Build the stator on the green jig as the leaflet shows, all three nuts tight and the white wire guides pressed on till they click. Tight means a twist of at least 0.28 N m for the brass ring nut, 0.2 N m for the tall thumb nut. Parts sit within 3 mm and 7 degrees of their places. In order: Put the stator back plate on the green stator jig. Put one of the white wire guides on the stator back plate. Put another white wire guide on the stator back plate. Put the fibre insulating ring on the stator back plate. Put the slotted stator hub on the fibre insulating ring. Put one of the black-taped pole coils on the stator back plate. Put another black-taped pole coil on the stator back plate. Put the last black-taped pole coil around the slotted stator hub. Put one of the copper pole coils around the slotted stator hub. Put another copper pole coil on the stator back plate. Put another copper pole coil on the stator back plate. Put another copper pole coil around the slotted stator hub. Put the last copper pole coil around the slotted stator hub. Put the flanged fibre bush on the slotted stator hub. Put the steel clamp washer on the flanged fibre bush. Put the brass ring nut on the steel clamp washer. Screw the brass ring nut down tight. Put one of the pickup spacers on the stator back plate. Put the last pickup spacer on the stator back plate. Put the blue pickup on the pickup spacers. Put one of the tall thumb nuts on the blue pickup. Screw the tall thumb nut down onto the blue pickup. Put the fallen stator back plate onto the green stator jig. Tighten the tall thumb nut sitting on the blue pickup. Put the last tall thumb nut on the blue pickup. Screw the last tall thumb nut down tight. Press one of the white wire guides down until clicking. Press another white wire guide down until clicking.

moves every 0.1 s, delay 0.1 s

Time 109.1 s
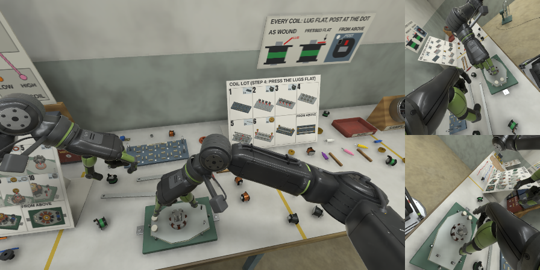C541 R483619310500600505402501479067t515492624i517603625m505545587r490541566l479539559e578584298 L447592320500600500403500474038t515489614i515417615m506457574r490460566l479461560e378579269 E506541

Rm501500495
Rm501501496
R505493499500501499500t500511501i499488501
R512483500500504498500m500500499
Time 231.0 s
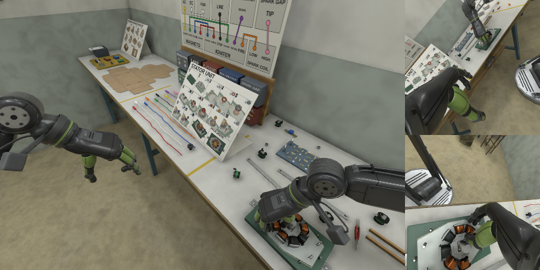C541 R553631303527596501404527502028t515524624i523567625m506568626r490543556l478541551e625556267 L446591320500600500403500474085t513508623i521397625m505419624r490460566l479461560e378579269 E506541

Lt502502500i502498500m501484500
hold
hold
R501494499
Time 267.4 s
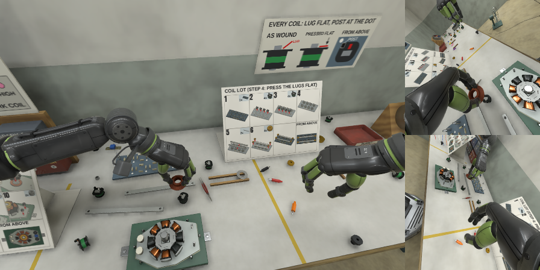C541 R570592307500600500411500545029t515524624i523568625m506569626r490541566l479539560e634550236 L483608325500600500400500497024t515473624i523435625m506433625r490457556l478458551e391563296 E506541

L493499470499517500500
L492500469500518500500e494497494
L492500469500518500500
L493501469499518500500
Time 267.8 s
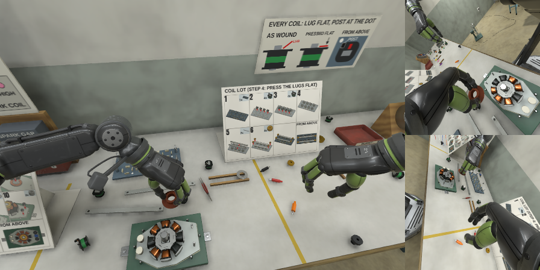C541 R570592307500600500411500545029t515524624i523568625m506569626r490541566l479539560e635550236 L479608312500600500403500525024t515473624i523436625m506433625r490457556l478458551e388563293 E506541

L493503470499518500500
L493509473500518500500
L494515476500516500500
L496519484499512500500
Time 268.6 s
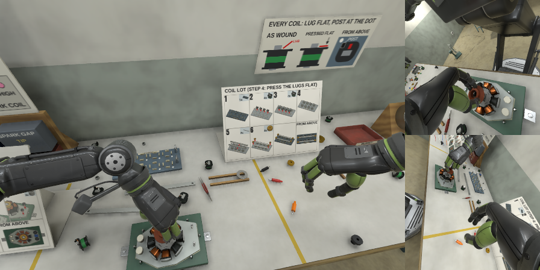C541 R570592307500600500411500545029t515524624i523568625m506569626r490541566l479539560e635550237 L476618297500600500418500558024t515473624i523436625m506433625r490457556l478458551e388568291 E506541

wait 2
L499500498502500500500
L498502497504500500500
L498504497
L499504498
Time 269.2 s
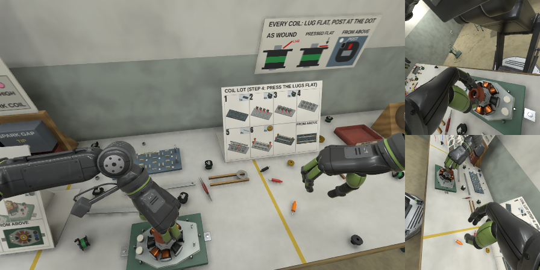C541 R570592307500600500411500545029t515524624i523568625m506569626r490541566l479539560e634550237 L476619296500600503418498558024t515473624i523436625m506433625r490457556l478458551e387568290 E506541

L499503499
L499503499
L499504499t500488497i500504499
L500504499
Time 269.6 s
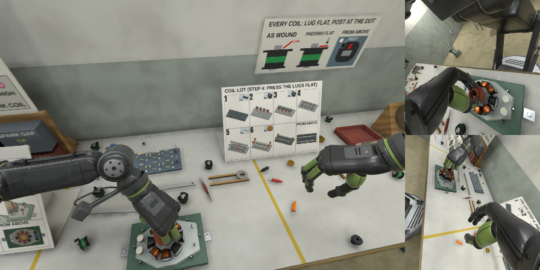C541 R570592307500600500411500545029t515524624i523568625m506569626r490541566l479539560e635550237 L475621296500600503418498558024t515473624i523436625m506433625r490457556l478458551e387568290 E506541

L500502499
hold
hold
hold
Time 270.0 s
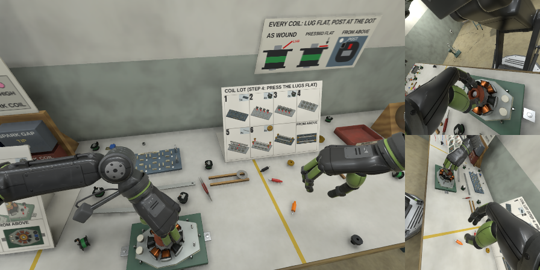C541 R570592307500600500411500545029t515524624i523568625m506569626r490541566l479539560e635550237 L475622296500600503418498558024t515473624i524436625m506433625r490457556l478458551e387569290 E506541

hold
L500499499
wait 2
L500505499
L500510499
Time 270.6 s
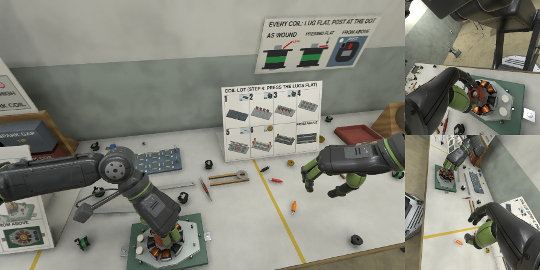C541 R570592307500600500411500545029t515524624i523568625m506569626r490541566l479539560e635550237 L475622296500600503418498558024t515473624i524436625m506433625r490457556l478458551e387569290 E506541

L500511499
L500511499
L500508499
L500504499
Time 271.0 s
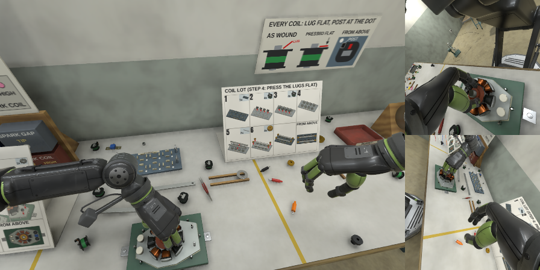C541 R570592307500600500411500545029t515524624i523568625m506569626r490541566l479539560e635550237 L476628296500600503418498558024t515473624i524436625m506433625r490457556l478458551e387571289 E506541

hold
Lt501490498i499503499m500504499
Lt500497500i500501500m500501500
Lt500501500i500499500m500499500
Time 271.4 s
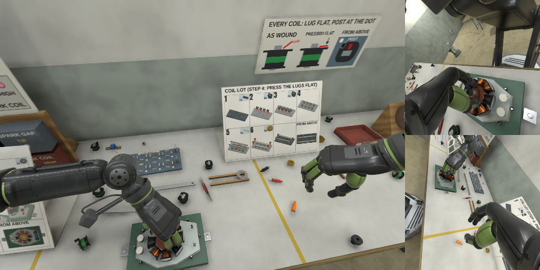C541 R570592307500600500411500545029t515524624i523568625m506569626r490541566l479539560e635550237 L476628296500600503418498558025t516474625i524436625m506434625r490457556l478458551e387572289 E506541

Lt499503500i500496500m500496500
Lm500495500
L499500499
Lt499503500
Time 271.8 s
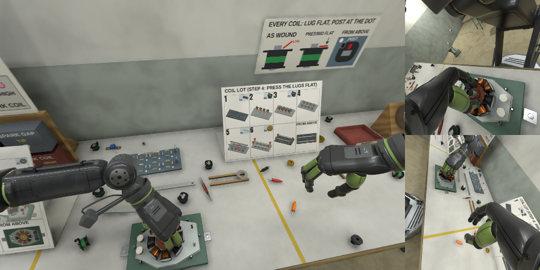C541 R570592307500600500411500545029t515524624i523568625m506569626r490541566l479539560e634550237 L476628296500600503418498557028t516475625i524433625m506432624r490457556l478458551e387572289 E506541

Lm500496501
Lt499504500m501495502
hold
Lt499505500m501494502
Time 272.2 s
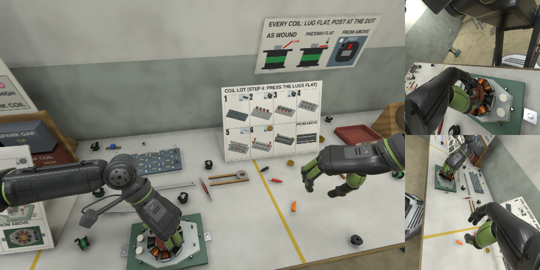C541 R570592307500600500411500545029t515524624i523568625m506569626r490541566l479539560e635550237 L476628296500600503418498557029t516475624i524432625m506432624r490457556l478458551e387572289 E506541

hold
Lt498506500m500493502
hold
Lt498506501m501492502
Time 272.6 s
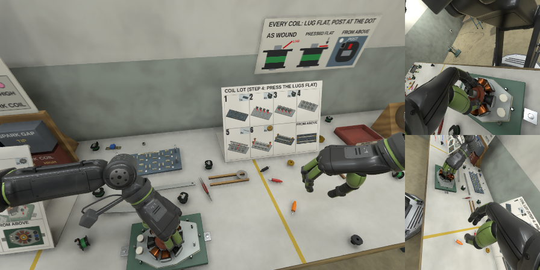C541 R570592307500600500411500545029t515524624i523568625m506569626r490541566l479539560e634550237 L476628296500600503418498557030t516476624i524432625m506431624r490457556l478458551e387572289 E506541

Lt498506501
Lt498507501
Rt500496501i500506501m500496497 Lm501492502
Rt500485502i498518502m499483486
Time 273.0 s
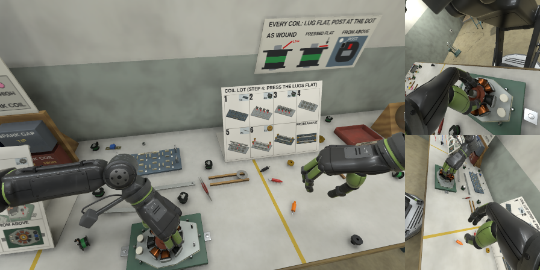C541 R570592307500600500411500545029t515524624i523569625m506568626r490541566l479539560e634550237 L476628296500600503418498557030t516476624i524432625m506431624r490457556l478458551e387572289 E506541

Rt500474501i495525501m499478470 Lm501492503
Rt500473499i495528498m500482460 Lt498508501
Rt500478496i494519496m501493467 Lm501491502
Rt500488497m501498484 Lm501491502
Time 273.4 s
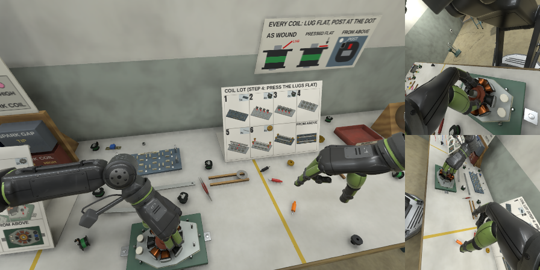C541 R570592307500600500411500545061t515496625i519600626m505544586r490541566l479539560e634550237 L476628296500600503418498557031t515477624i524432625m506430625r490457556l478458551e387571289 E506541

Rm501499494 Lt498508501
Rm500500497 Lt498509501
hold
R498499500t500504501i500492502 L498500498t497509501
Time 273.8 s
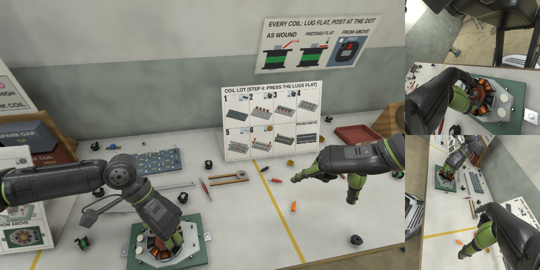C541 R570592307500600500411500545072t515488623i515606624m506543575r490541566l479539560e634550237 L476628296500600503418498557031t516477624i524432625m506430625r490457556l478458551e387571289 E506541

R492503509500497500500t500512501i500482497 L498496498
R485508521500493500500t500515501i500483496 L498491498
R479513532500490500500t500513497i500486487 L498483499500500500500e498490501
R474516540500488500500t500510491i500495492 L498474500500499500500t501500500m500499500e497486501
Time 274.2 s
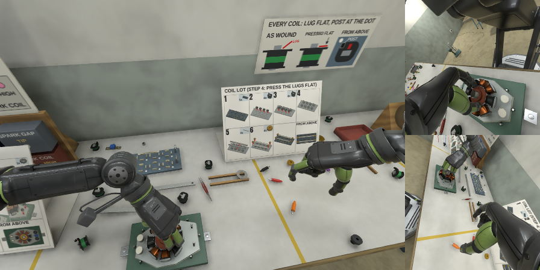C541 R566594314500600500408500539048t515501624i515586620m506544575r490541566l479539560e633549244 L476625296500600503418498557042t513484625i524432625m507422627r490457556l478458551e387571289 E506541

R472517543501486500500t500508489i500496492 L495470504500493500500t502494499i500498500m499506499r500501502l500501501
R472518542501486499500t500502494 L491470506499486500500t502493499m499507498r500502506l501502505
R472517542501487499500t500503495i500499500 L487473509499483500500m500506498r500502504l500501504
R472517542501487500500t500504499i500497500m500500499r500500499l500500499 L483476513500483500500r500503504l501502503
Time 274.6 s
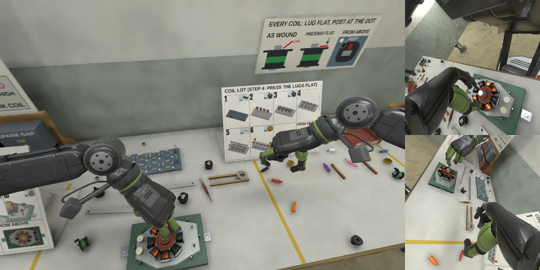C541 R554603333500600499402500519036t515510614i515580611m506544575r490541566l479539560e624551268 L473613298500600503411498545035t515479624i524430625m506428625r490458560l478460554e384565287 E506541

R474522540501487500500t500502497i500500499m501500500r500499500l499500500e461512545 L480479515499483500500t500499500m500501500r500502504l501502503
R477529536501487500500t500501500i500499499l500500499e459514540 L479482516499483500500t500499500
R483538528501486500500t500503499i500497499m500500498r500500499 L479483518500483500500
R489545518501487500500t500500498i500501500m499500500r500501500l501500500 L479484517499483500500r500500502l500499501
